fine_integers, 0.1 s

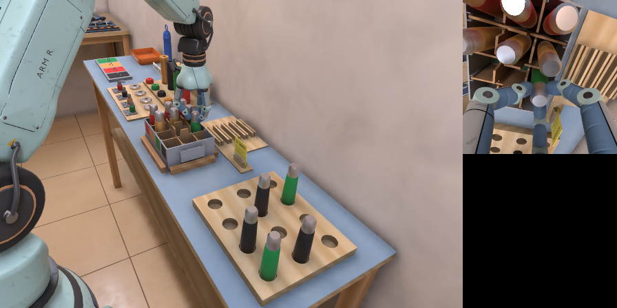R 502 108 95, 0 0 -100, 79 -61 0, 20, tips 0 -19 146, 16 9 146, -16 9 146. Base. Camera -93 -438 518, 68 47 -57, 60 -80 5
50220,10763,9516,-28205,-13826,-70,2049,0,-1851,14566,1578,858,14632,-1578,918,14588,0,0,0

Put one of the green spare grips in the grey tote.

50205,10761,9477,-28201,-13827,-54,2669,0,-2251,14566,1878,1058,14632,-1811,1088,14570,8,1,0
